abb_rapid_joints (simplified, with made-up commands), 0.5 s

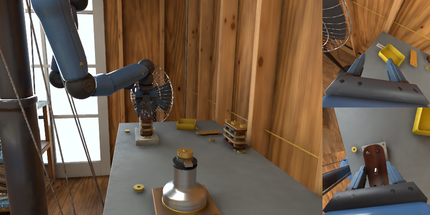R joints -42 10 96 11 -95 135, 388 121 978, 1 26 -97, 100 -2 0, 57. L joints 10 -20 111 -12 -35 -161, 483 314 989, 80 26 -54, 35 -93 6, 62. Torso joints 832. Base. Camera 312 -972 1227, 13 97 -20, 99 -14 0
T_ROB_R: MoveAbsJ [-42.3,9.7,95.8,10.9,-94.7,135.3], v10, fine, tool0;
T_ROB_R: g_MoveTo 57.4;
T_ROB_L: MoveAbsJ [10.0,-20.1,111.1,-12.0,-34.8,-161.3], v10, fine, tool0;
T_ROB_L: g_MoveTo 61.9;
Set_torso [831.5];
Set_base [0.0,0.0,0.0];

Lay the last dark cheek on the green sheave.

T_ROB_R: g_MoveTo 72.7;
Set_base [-0.1,0.0,0.0];
